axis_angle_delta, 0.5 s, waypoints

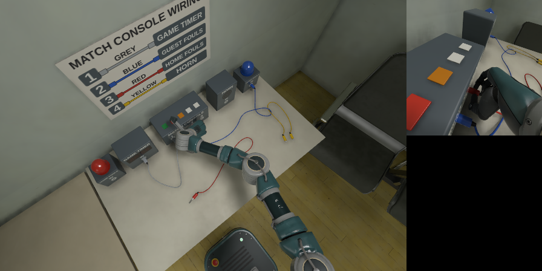R 753 -234 33, 41 -1 -91, 0 -100 1, 4, tips 15 33 105, 18 60 109, 7 45 63, -10 43 56, -22 41 51. Base. Camera 330 -32 1042, 33 -19 -92, -60 -80 -4

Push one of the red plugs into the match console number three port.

position: -1.8 0.1 2.5; rotation: -0.01 1.00 -0.01 0.1; gripper: 1.3; thumb: 0.1 -0.6 0.1; index: -0.1 0.8 -0.1; middle: 0.0 -0.2 0.7; ring: 0.0 -0.3 0.4; little: 0.0 -0.1 0.3
base: 0.0 0.0 0.0
